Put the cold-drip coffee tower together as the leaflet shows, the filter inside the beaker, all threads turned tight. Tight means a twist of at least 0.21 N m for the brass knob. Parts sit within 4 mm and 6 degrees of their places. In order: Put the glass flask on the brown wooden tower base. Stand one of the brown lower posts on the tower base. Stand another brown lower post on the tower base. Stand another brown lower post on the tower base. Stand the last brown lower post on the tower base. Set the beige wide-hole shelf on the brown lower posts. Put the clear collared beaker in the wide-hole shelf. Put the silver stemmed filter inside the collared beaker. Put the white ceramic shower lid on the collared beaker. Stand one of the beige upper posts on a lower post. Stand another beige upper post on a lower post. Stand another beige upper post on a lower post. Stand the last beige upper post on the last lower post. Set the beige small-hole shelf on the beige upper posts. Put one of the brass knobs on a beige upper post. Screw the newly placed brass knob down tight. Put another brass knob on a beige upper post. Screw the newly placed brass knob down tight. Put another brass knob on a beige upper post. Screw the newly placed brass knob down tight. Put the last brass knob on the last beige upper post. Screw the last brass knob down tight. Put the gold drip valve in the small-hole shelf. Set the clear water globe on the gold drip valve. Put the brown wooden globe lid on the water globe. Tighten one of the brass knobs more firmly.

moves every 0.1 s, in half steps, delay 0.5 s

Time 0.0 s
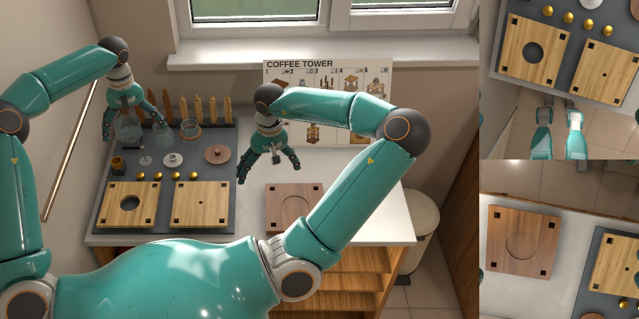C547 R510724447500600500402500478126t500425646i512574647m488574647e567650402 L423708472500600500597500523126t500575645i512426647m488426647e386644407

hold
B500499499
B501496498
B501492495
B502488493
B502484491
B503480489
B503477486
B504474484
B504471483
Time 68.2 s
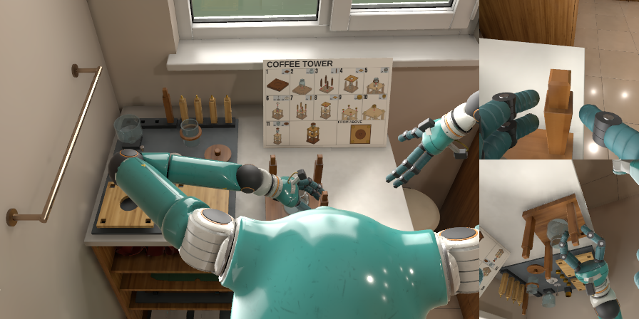C547 R589711444449584519465500406126t500425646i512574647m488574647e674688390 L545760449583555508508503400034t500526645i512475647m488475646e424709438

L418500561499472502500t500501500i500501500m500500501e469458449
L419502566497472501500t500497500i500503500m500502500
L421508567496472502500t500501500i500499500m500500501
L423506571498472503500t500500501
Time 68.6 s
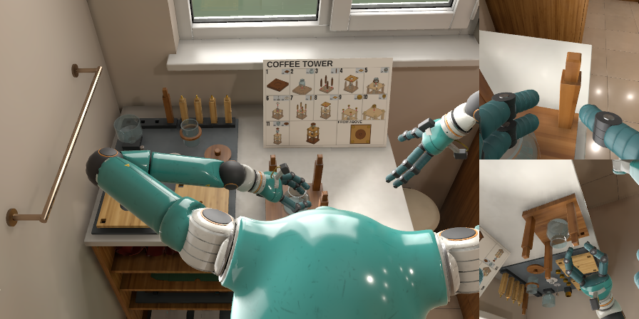C547 R588711444449584519465500406126t500425646i512574647m488574647e674688390 L532755452582556515517502401034t500526645i512475647m488475646e414699429

L425504572499472502500
L424504574499472502500
L424502574499472502500
L426498575499472502500m500500499
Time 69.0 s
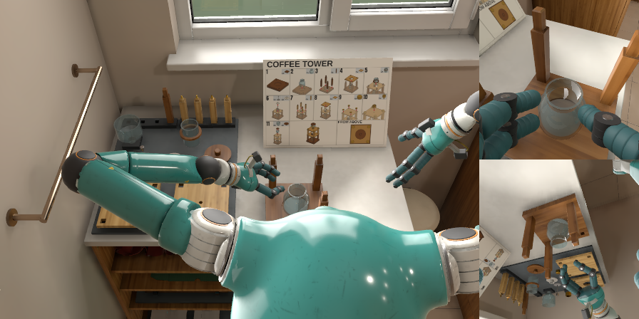C547 R588711444449584519465500406126t500425646i512574647m488574647e674688390 L513755465577557530537500407031t500525645i512477647m488476647e407689418

L425496576499470502500
L427494577499470502500
L426494575499472502500
L426492575499472502500
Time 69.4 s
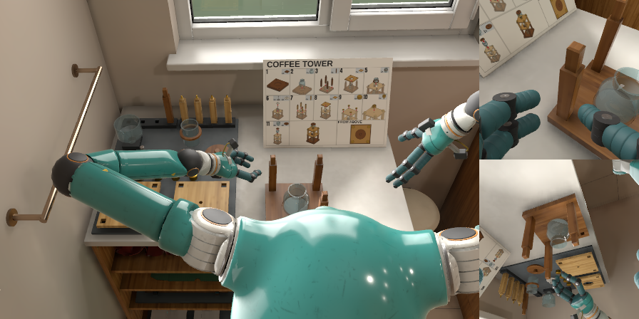C547 R588711444449584519465500406126t500425646i512574647m488574647e674688390 L496756480568558545555500417032t500525646i512476646m488476647e405686413

L426490575499472502500e506494510
L426488575499472502500
L426486575499472502500
L423490571499472502500
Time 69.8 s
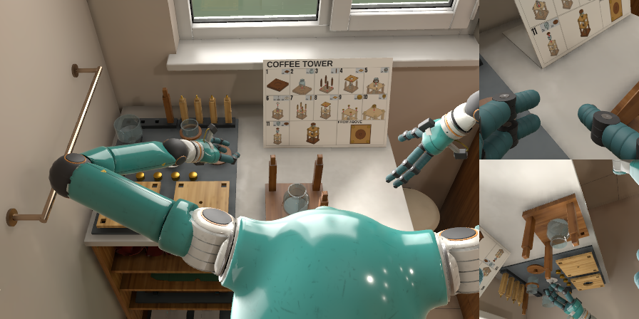C547 R588711444449584519465500406126t500425646i512574647m488574647e674688390 L480755496556560558572500431032t500525646i512476646m488476646e405685412

L422490573500474500500
L424492574500474500500
L424492574499472502500
L423494575499470502500
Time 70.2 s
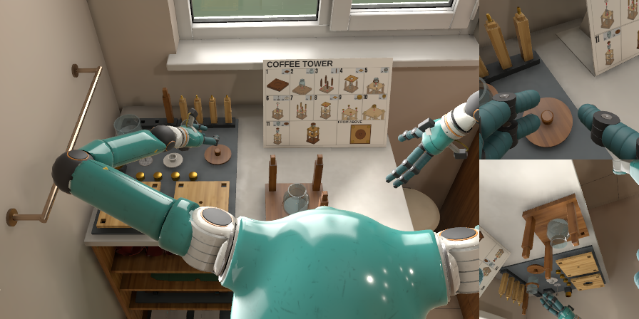C547 R588711444449584519465500406126t500425646i512574647m488574647e674688390 L463753513542561567585500447032t500525646i512476646m488476646e406685415

L428498576502470501500
L436504574502472501500
L443510569500472500500
L462512557500476500500e538516546
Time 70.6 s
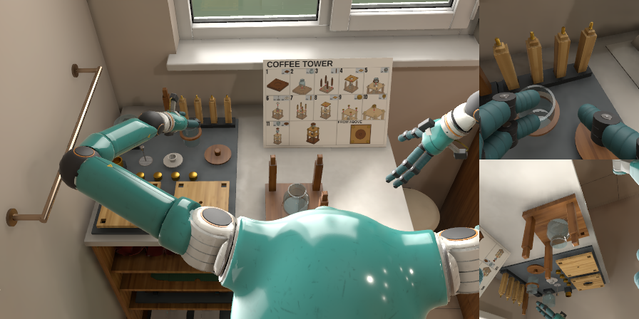C547 R588711444449584519465500406126t500425646i512574647m488574647e674688390 L446751528528561574594500465032t500525646i512476646m488476646e408687419

L479514539500482500500
L492508521502490501500
hold
L499500502
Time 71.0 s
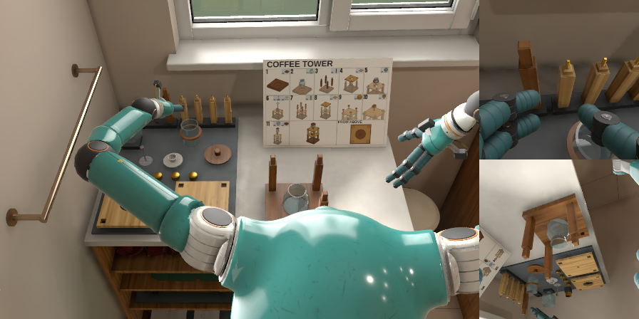C547 R588711444449584519465500406126t500425646i512574647m488574647e674688390 L430751544511562578599500485032t500525646i512476646m488476646e414692428

hold
hold
hold
hold
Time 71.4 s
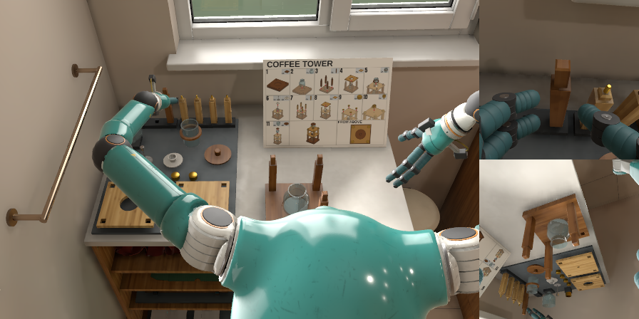C547 R589711444449584519465500406126t500425646i512574647m488574647e674688390 L424754553501562579600500499032t500525646i512476646m488476646e420695436

hold
Le506484506
Le511472509
L502498501e513472510
Le513476510
Le513478510
Le513478510
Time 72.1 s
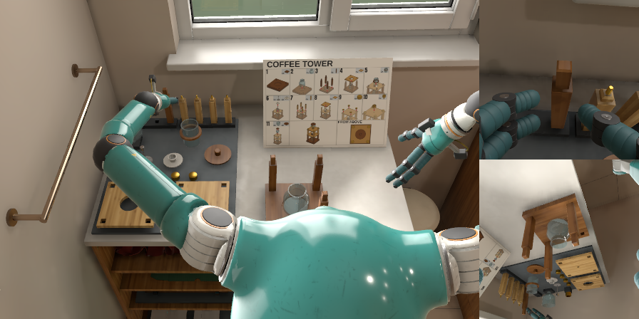C547 R588711444449584519465500406126t500425646i512574647m488574647e674688390 L424754553501561579600500499032t500525646i512476646m488476646e420695436

Le513480510
hold
L500500500
hold
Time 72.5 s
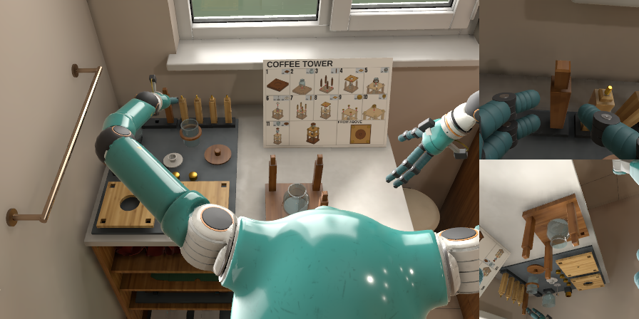C547 R589711444449584519465500406126t500425646i512574647m488574647e674688390 L424754553501561579600500499032t500525646i512476646m488476646e423689438

hold
L502508513
L504516525
L502526532497500501500
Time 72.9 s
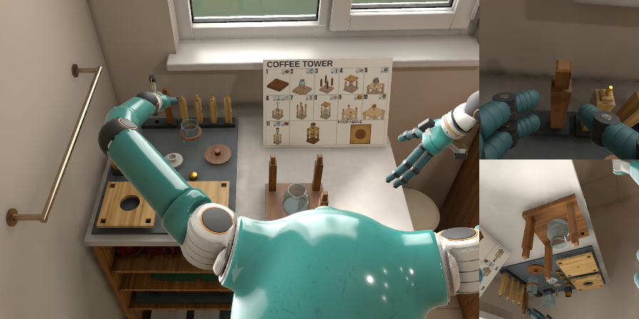C547 R589711444449584519465500406126t500425646i512574647m488574647e674688390 L424753553501561579600500499032t500525646i512476646m488476646e425685439

L501524533
L502520529
L500516523
L499512513
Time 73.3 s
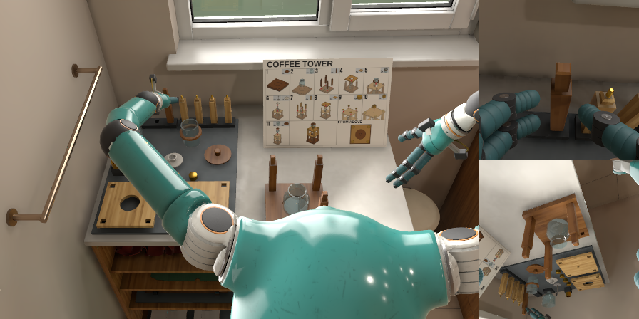C547 R588711444449584519465500406126t500425646i512574647m488574647e674688390 L424755555501561579600500499032t500525646i512476646m488476646e425687440

hold
hold
Lt500495499i500504500m500503500
Lt500494499m500504500
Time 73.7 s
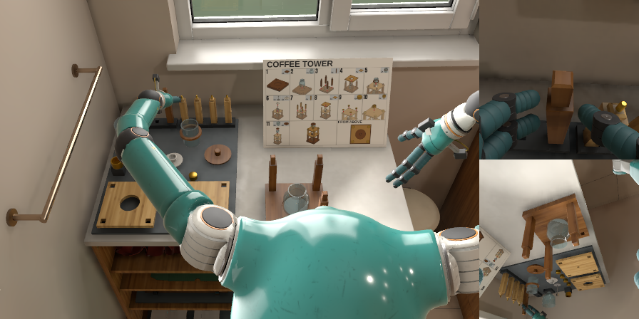C547 R588711444449584519465500406126t500425646i512574647m488574647e674688390 L425759561501562578600500499032t500525646i512476646m488476646e430698445

Li500504500
Lt500495500i500504500m500504500
Lt500496500i500504500m500504500
Lt500496500i500504500m500504500
Lt500499500i500501500m500500501
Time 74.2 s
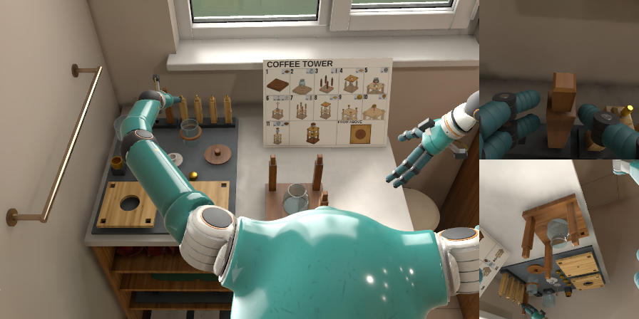C547 R588711444449584519465500406126t500425646i512574647m488574647e674688390 L424761562501562578600500499031t500524646i512476646m488477646e432701446

Lt500488495i500509497m500509497
Lt500476487i500518492m500518492
Lt500469481i500525488m500525488
Lt500470483i500524489
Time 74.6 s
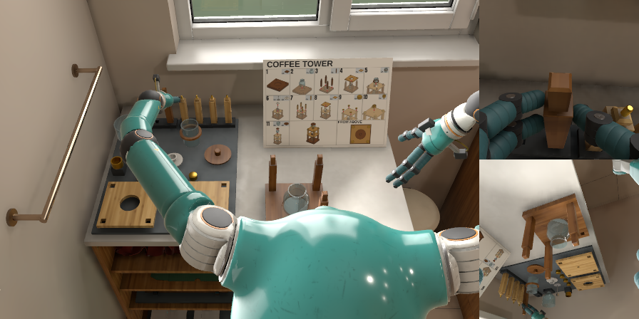C547 R588711444449584519465500406126t500425646i512574647m488574647e674688390 L424760562501562578600500499020t500518646i512481647m488481646e432701446

Li500525489m500525489
hold
hold
hold
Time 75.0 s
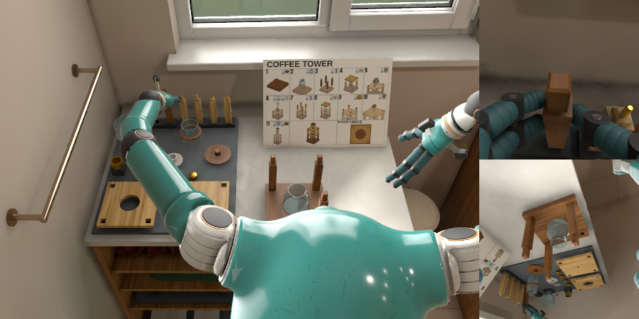C547 R588711444449584519465500406126t500425646i512574647m488574647e674688390 L424761562501562578600500499016t500516644i512482646m488482646e432701446

hold
L503500499
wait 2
L500478500
L501458498
L499446497500502500500
R500500500 L501448494500506500500
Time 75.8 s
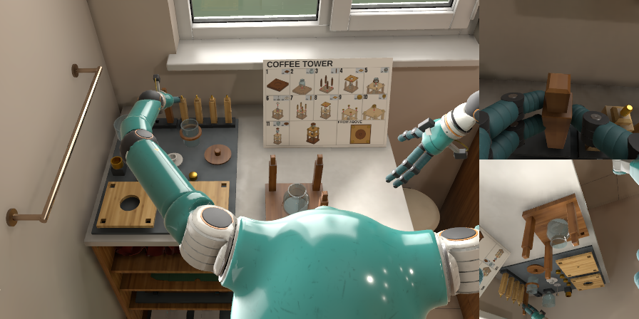C547 R588711444449584519465500406126t500425646i512574647m488574647e674688390 L425761562501562578600501499015t500515644i512483646m488482646e432701446

L507444483502514501500
L518444469501524503500
L531444447500530504500
L544450429500532504500
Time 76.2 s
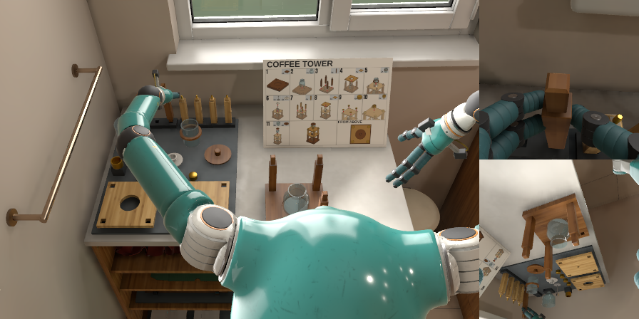C547 R588711444449584519465500406126t500425646i512574647m488574647e674688390 L425755562501562579600501499015t500515644i512483646m488482646e431697445

L552462419500532504500e450454438
L560474414498532503500
L564484415499532502500
L568490417499532502500
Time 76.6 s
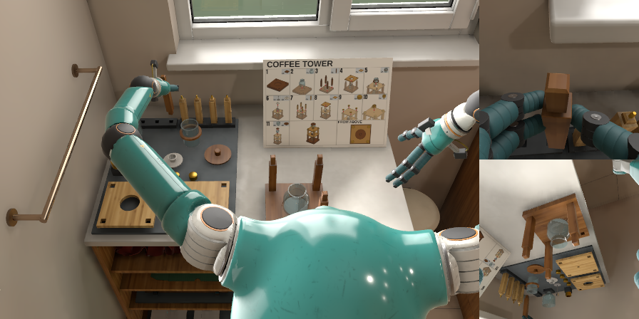C547 R588711444449584519465500406126t500425646i512574647m488574647e674688390 L428743557510562578599502486015t500515644i512483646m488482646e425690440

L570500416499530502500
L572506417497530501500
L573512420497530501500
L573516423497530501500
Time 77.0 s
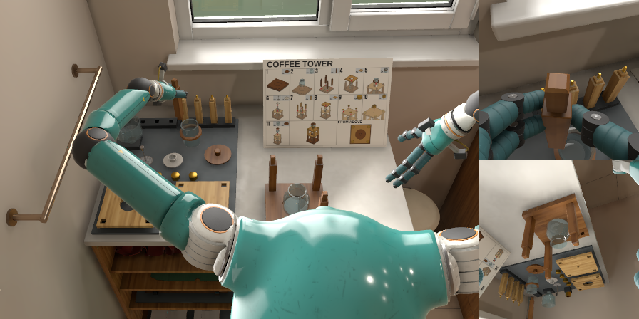C547 R588711444449584519465500406126t500425646i512574647m488574647e674688390 L440735540525563574593505463015t500515644i512483646m488482646e414681427

L572520424497530501500t500472485m500525488
L572522424498530499500
L573524423498530499500
L572524424498530499500
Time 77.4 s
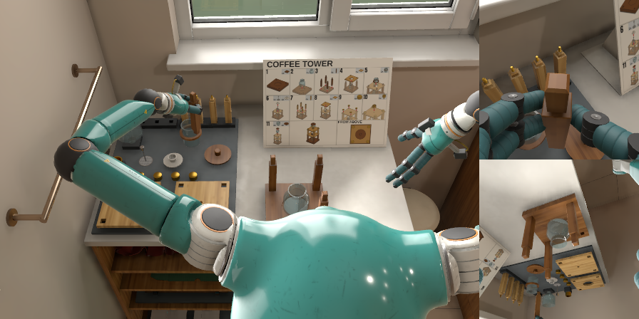C547 R588711444449584519465500406126t500425646i512574647m488574647e674688390 L456735522540563566583506444015t500515644i512483646m488482646e409678417

L572522424498530499500e500498500
L572524422497530498500
L569520422498530499500
L567520418498530499500
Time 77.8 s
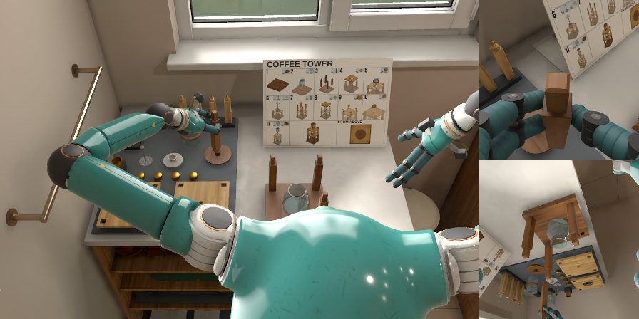C547 R588711444449584519465500406126t500425646i512574647m488574647e674688390 L472740505554564555568505427015t500515644i512483646m488483646e406678412

L567516418499530497500
L565518417498530496500
L566518416498530496500
L564516415499532497500
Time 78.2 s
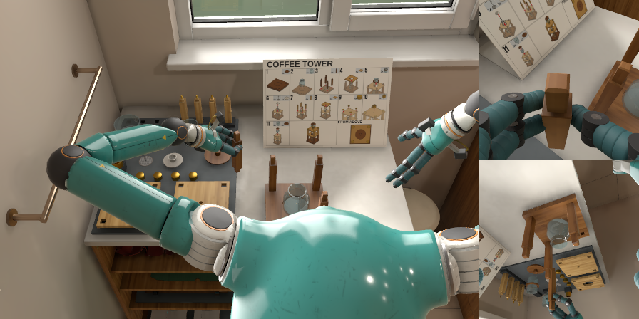C547 R588711444449584519465500406126t500425646i512574647m488574647e674688390 L488745488565564541551504414015t500515644i512483646m488483646e406678412

L562518418499532497500
L557520427499530497500e518516536
L548518442499524497500
L533512459499516497500
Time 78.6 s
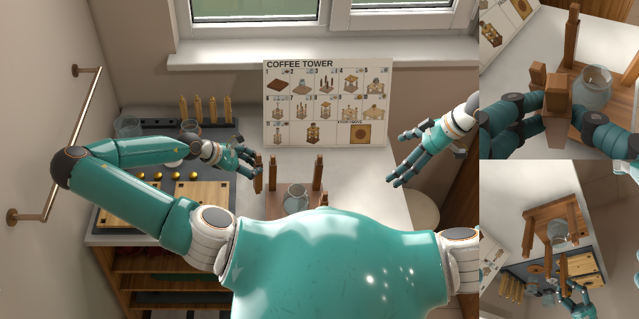C547 R588711444449584519465500406126t500425646i512574647m488574647e674688390 L503749470573564525530503405015t500515644i512483646m488483646e407681414

L518508478499510497500
hold
L500500500
hold
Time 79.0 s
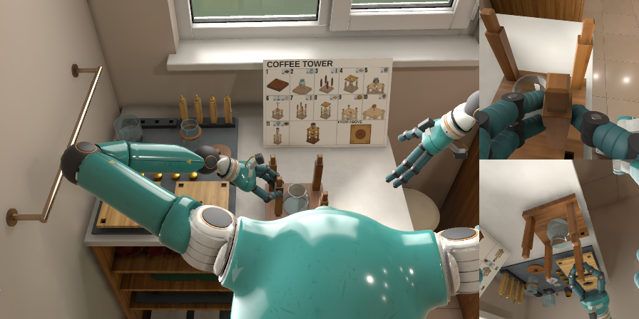C547 R588711444449584519465500406126t500425646i512574647m488574647e674688390 L517752453578562508508502400015t500515644i512483646m488483646e409684420

L497500501
L484504500501498503500
L468508500
L463510499501498503500
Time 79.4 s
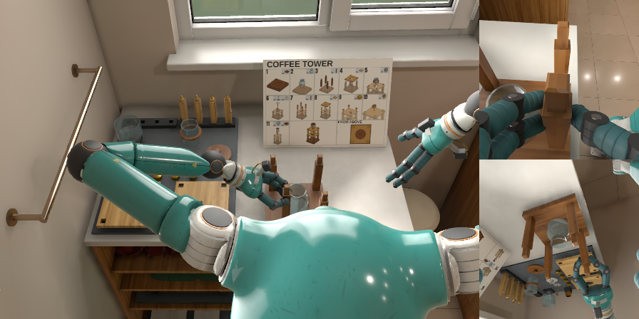C547 R588711444449584519465500406126t500425646i512574647m488574647e674688390 L520754449579561503502502400015t500515644i512483646m488483646e411686423

L467510501502498504500
L480514502
L493516500
L500512500
hold
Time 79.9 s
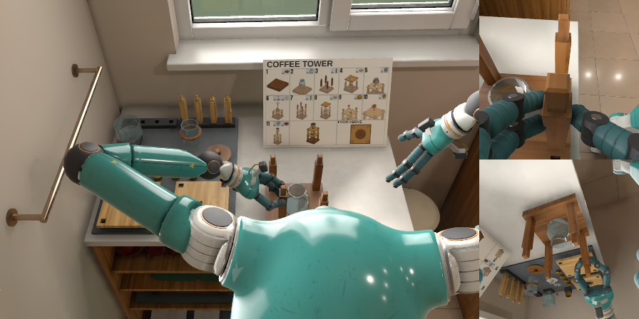C547 R588711444449584519465500406126t500425646i512574647m488574647e674688390 L517755449578562503503502400015t500515644i512483646m488483646e409686420

L500500500m500526487
hold
L500500500
L500506500500498500500
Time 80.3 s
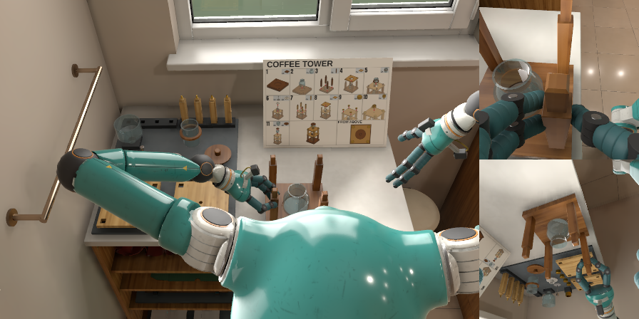C547 R588711444449584519465500406126t500425646i512574647m488574647e674688390 L512758449577563505503503400015t500515644i512483646m488483646e407687417

L500514500500496500500
L500516500500496500500
L500514500500496500500
L500508500
L498506499
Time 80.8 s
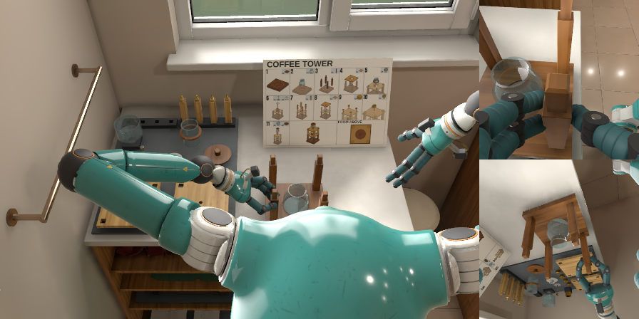C547 R588711444449584519465500406126t500425646i512574647m488574647e674688390 L512758449577563505504503400015t500515644i512483646m488483646e407687417

hold
hold
L498502499t500485494i500513495m500514495
L498500499t500499500i500501500m500501500
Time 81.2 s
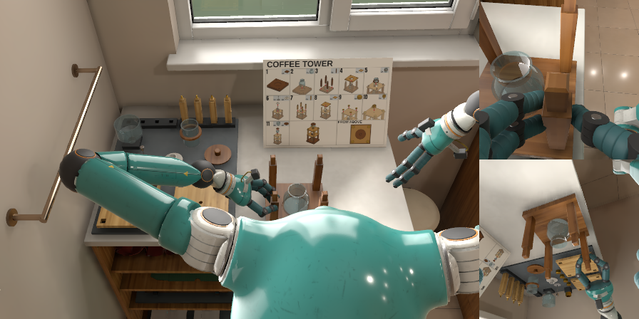C547 R588711444449584519465500406126t500425646i512574647m488574647e674688390 L512761449578563507506503400015t500515644i512483646m488483646e408688418

Lt500501500i500499500m500499500
Lt500502500i500497500m500498500
Lt500503500i500497500m500497500
Lt500506500i500495500m500495500
Lt500507500m500495500
hold
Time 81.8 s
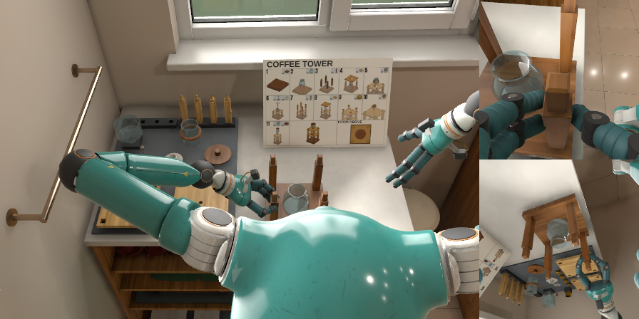C547 R588711444449584519465500406126t500425646i512574647m488574647e674688390 L512761449577563507507503400018t500517645i512481646m488482646e407688418

L497498501
L484486500
L469476498499498502500t500501501
L462474498496494502500
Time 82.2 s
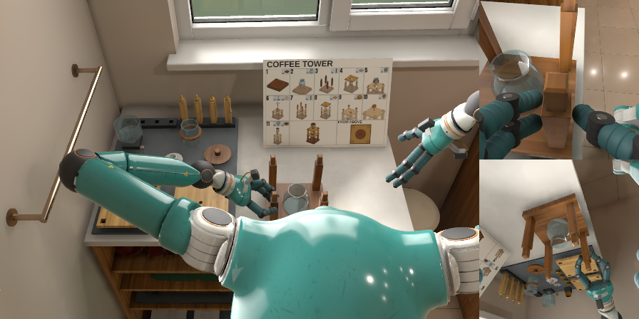C547 R588711444449584519465500406126t500425646i512574647m488574647e674688390 L512761449577563507507503400027t500521645i512477646m488478646e408688418

L462478501492488505500
L456486507489482507500
L450494514487478511500t500504500i500495500m500496500
L438504522485476514500t500513500i500487500m500488500
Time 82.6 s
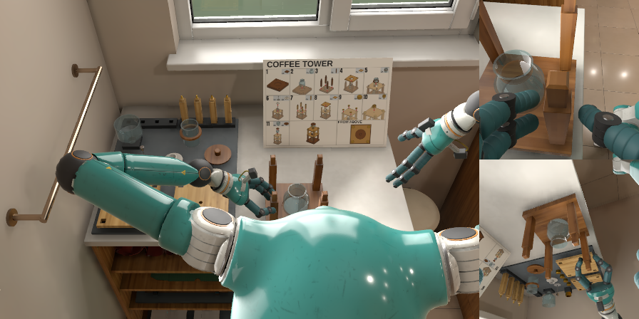C547 R588711444449584519465500406126t500425646i512574647m488574647e674688390 L510759449577563507507503400033t500525645i512476646m488475646e407687416

L429510526483472513500t500519500i500481500m500482500
L424512527482470515500t500515500i500485500
L424514527482470515500
L425514528484470516500
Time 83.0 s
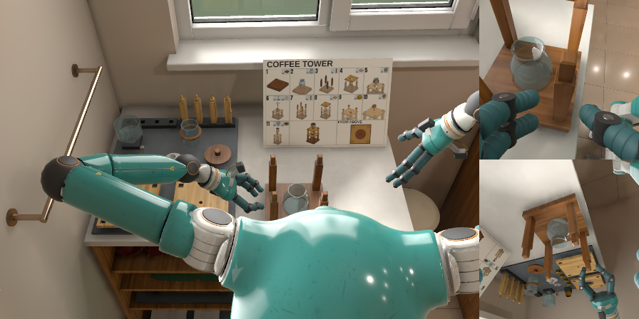C547 R588711444449584519465500406126t500425646i512574647m488574647e674688390 L500755450573567511518497402034t500526646i512475646m488475646e404681407

L427516525483470518500
L431514522483470518500
L431512519484470516500
L432510518484470516500
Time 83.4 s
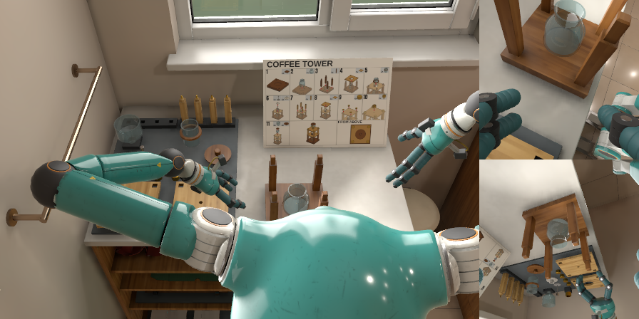C547 R588711444449584519465500406126t500425646i512574647m488574647e674688390 L484757455563576516538488408068t500543646i512458647m488459647e402677399

L433508516484470516500
L432508513485470517500
L430508512485470517500
L429506514484470516500
